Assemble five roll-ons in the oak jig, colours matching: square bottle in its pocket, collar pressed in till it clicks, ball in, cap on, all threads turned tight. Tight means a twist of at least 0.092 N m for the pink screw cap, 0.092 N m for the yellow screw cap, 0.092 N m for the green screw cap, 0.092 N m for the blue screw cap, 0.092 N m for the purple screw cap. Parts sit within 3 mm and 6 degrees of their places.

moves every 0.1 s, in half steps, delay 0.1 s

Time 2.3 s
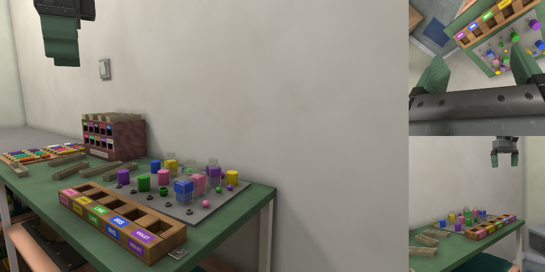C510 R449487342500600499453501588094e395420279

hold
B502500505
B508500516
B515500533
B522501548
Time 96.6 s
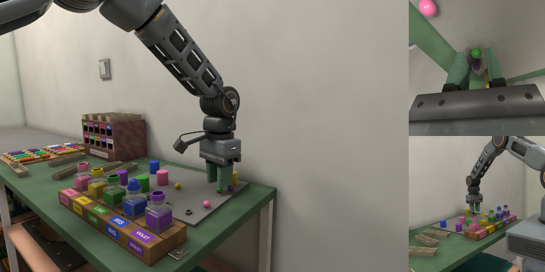C510 R510556385500600499439500580027e459456340

R500516500
R500506500
hold
R500500500500500500482
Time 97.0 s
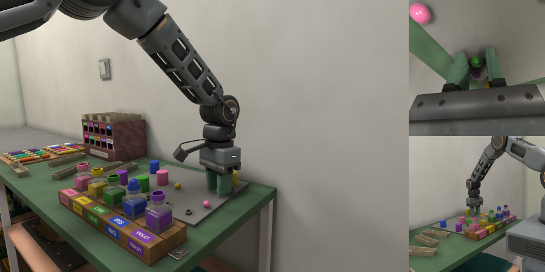C510 R510559385500600500439500580027e459457341

hold
hold
hold
hold
hold
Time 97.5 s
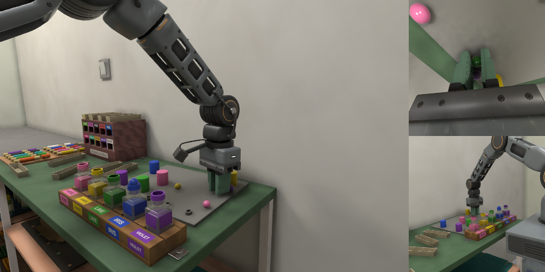C510 R510559385500600500439500580014e459457341

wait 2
R494472497
R482446490
R453442479500496500500
R427452467500492502500
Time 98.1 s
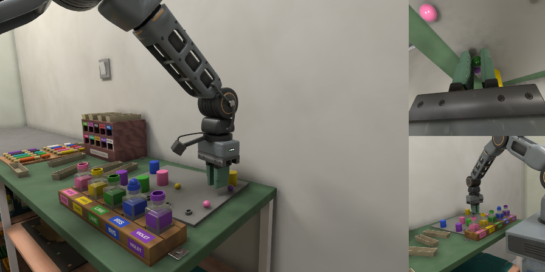C510 R507551383500600500439500579014e455449337

R412460460500488502500
R408464458500486500500
R408468458500484500500
R408470458500482502500
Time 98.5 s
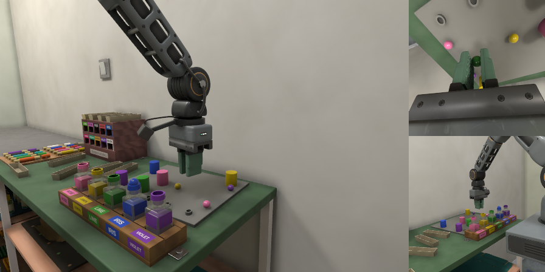C510 R489542375500600500432500573014e441434329

R406470457498480502500
R406472457498482502500
R408474460500484502500
R416480461500488502500
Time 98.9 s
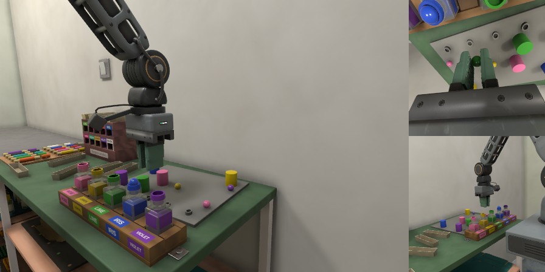C510 R469536365500600500423500563014e427425319

R436492471500492500500
R461502482500494500500
R481504492
hold
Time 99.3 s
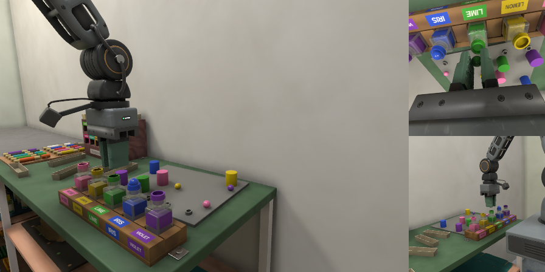C510 R457535360500600500419500559014e421422314

R500500500
hold
hold
R500508500
R500514500
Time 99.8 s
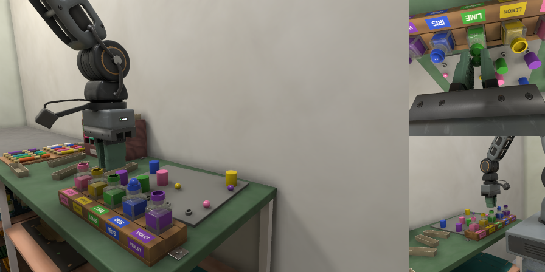C510 R456535359500600500419500559014e422423314

R502518500
R500516500
R500512500
R500506500500500500513
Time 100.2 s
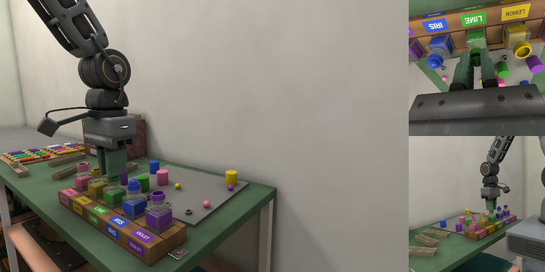C510 R456539360500600500419500559014e423423316

hold
hold
hold
hold
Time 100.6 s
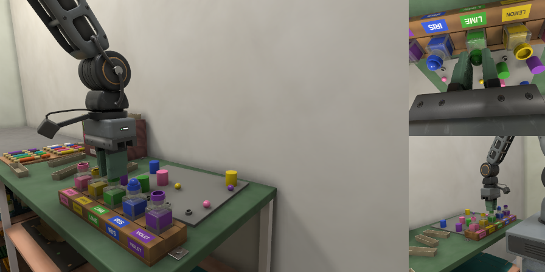C510 R456539359500600500419500559027e423424317

hold
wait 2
R517484507
R538472516
R566482529500496500500
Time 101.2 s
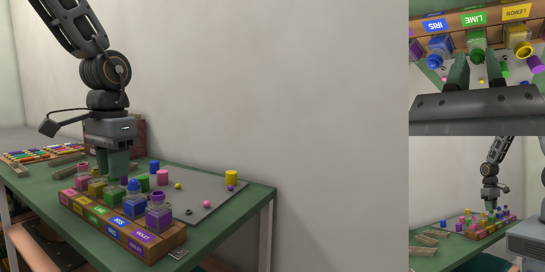C510 R459536361500600500419500559027e424424316

R588502540498492502500
R599512546498488500500
R601516546500484500500
R599516544502482500500
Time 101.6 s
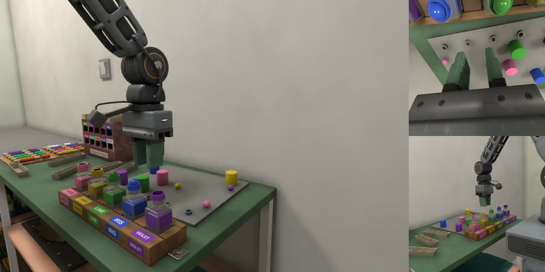C510 R478537370499600499415500553027e437431326

R599518544500480498500
R599520544500480498500
R599522546500480498500
R597522545500482498500
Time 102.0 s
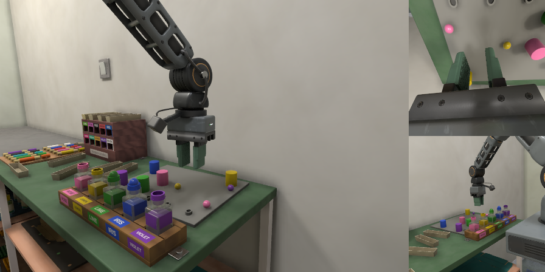C510 R500541379499600499408499540027e451444334

R590524540500486500500
R566524529502492500500
R541522520502496498500
R518512510
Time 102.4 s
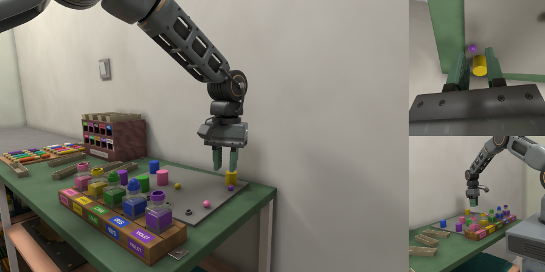C510 R517546387498600499405499531027e460457340

R506506503
hold
hold
R500518502
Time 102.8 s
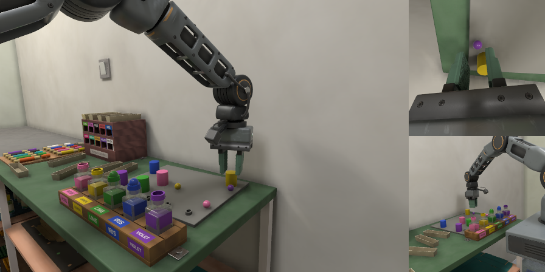C510 R518548388499600500405500531027e461458340

R500536502
R500546502
R498544502
R498532500
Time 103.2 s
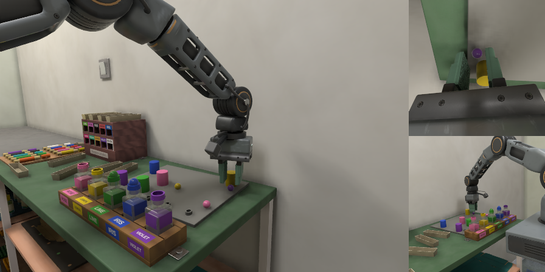C510 R518556388499600500405500531027e462463342

R500516500
R500506500
hold
hold
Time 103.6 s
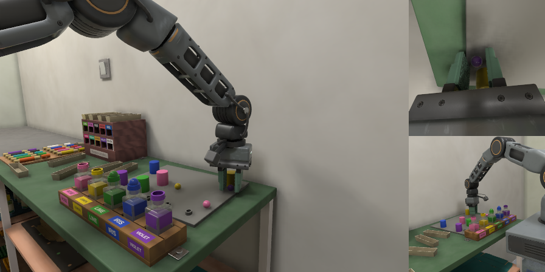C510 R518559388499600500405500531027e463464342

R500498500500498500483
hold
hold
hold
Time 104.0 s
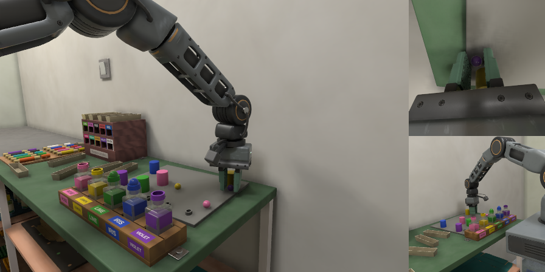C510 R518558388499600500405500530016e463464342

hold
hold
hold
R500500500500500500495
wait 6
R495474493
R489448482500502500500
R470442457500504500500
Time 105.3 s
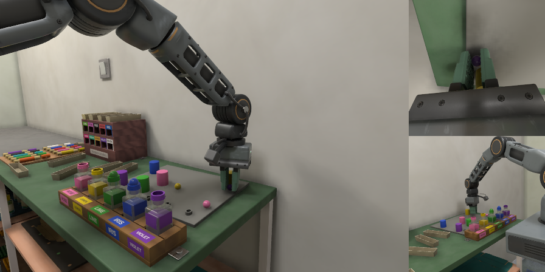C510 R517555387500600500405500530014e461459340

R452450434500506500500
R444458422500508500500
R441464417498512502500
R441468417498514502500
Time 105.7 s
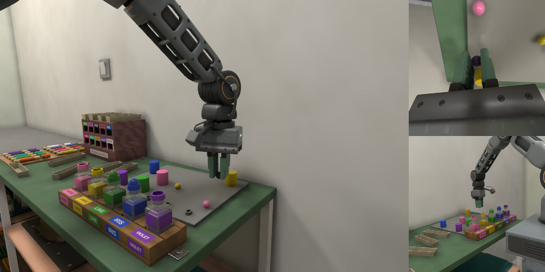C510 R507544373500600500406500535014e452441330

R441468417500514502500
R441470417500514502500
R441472417498514500500
R440474419498512500500
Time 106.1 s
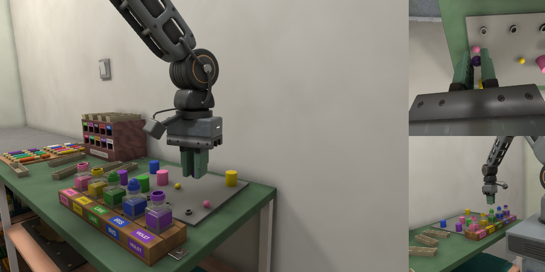C510 R494537355500600500411500545014e440429318

R446478424500510502500
R459492441500506502500
R475502462
R489504484498502500500
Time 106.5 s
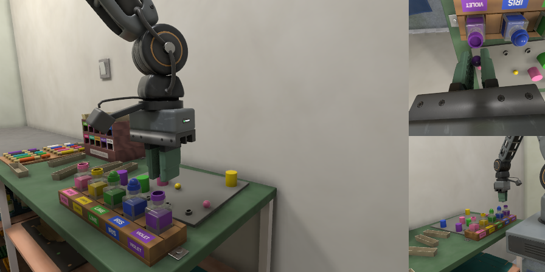C510 R484534340500600500414500551014e431424310

R497502495
hold
hold
R500506500
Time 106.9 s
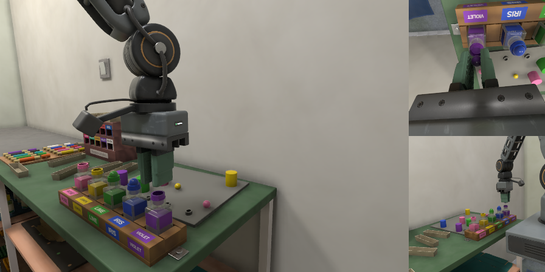C510 R483534339500600499414500551014e431424310

R500514498
R500518498
R500516500
R502510500
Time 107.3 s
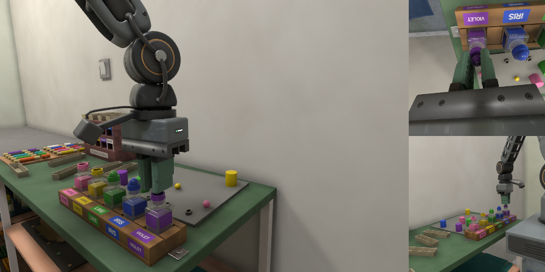C510 R483538339500600499414500551014e433425311

R500506500500500500513
R500504500
hold
hold
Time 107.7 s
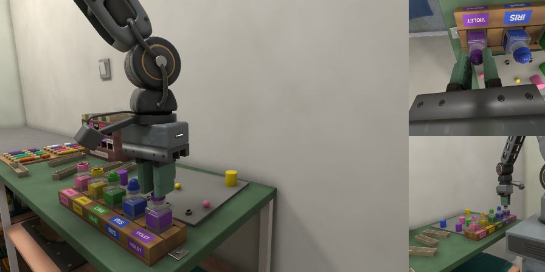C510 R483539339500600499414500551027e434425311

hold
hold
R501482516
R501470537
R501484567500502500500
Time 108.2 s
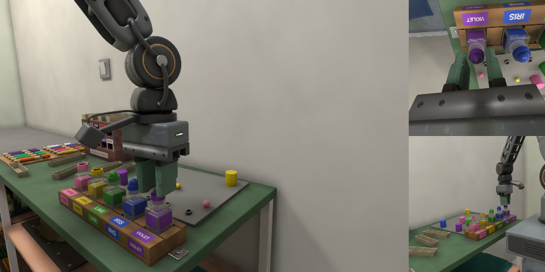C510 R483536341500600499414500551027e432425312

R502506592500504502500
R504518605500506502500
R504520605502508500500
R502522602502508500500
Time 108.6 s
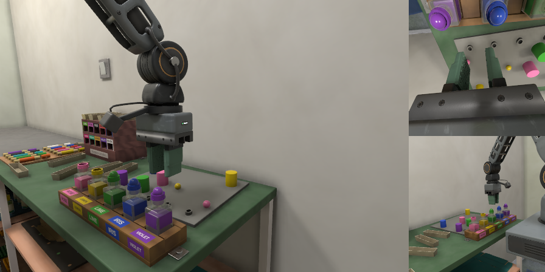C510 R483537361499600499416500554027e438430323

R502524602500508500500
R503528600500508500500
R502528592502508500500
R503528568
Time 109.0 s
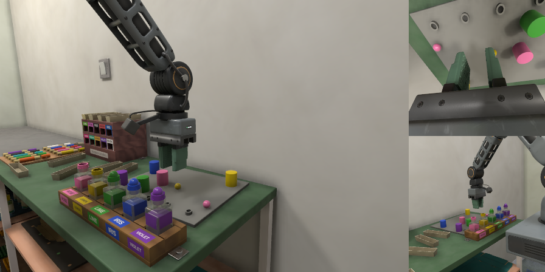C510 R484543383499600498420500559027e442439336

R502524541502502498500
R500514518
hold
hold
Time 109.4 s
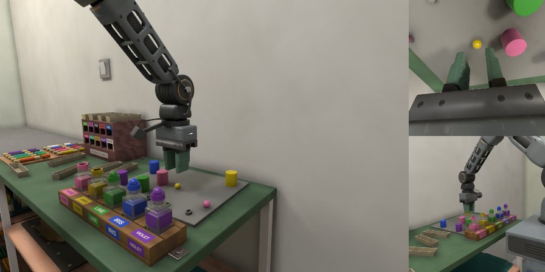C510 R484547391500600500421500561027e443443340

hold
hold
R500520500
R502538500500502500500
R502548500
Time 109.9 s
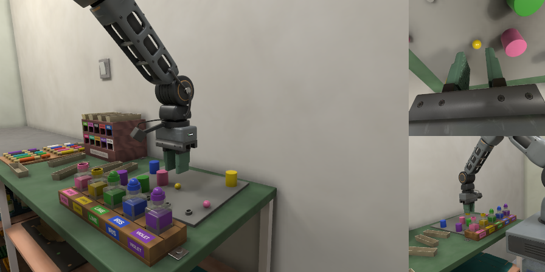C510 R484550391500600500421500561027e445445342

R500546500
R500534500
R500516500
hold
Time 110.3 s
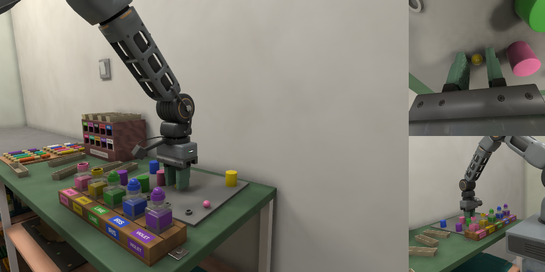C510 R484558391500600500421500561027e447448344

R500502500
R500502500500500500482
hold
hold
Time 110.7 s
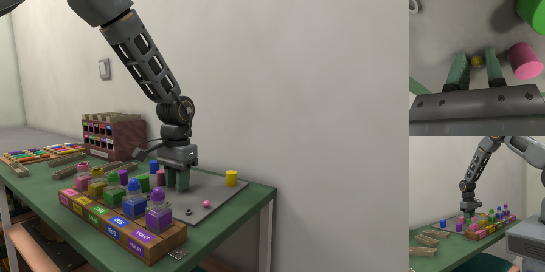C510 R484559391500600500421500561027e447449344

hold
hold
hold
hold
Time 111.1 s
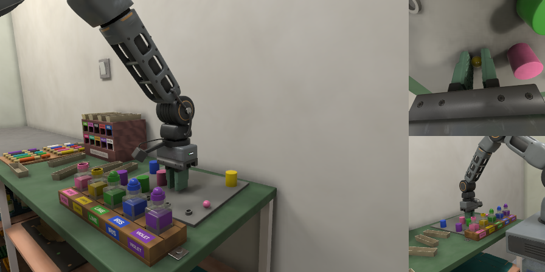C510 R484559391500600500421500561015e447448344

hold
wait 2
R494472497
R485446493
R460438478
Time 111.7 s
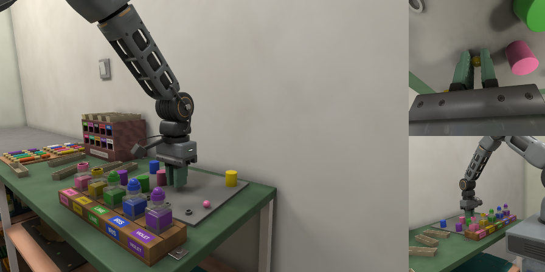C510 R483553390500600500421500561014e444445342

R433446467
R418452460
R415458457
R415462457
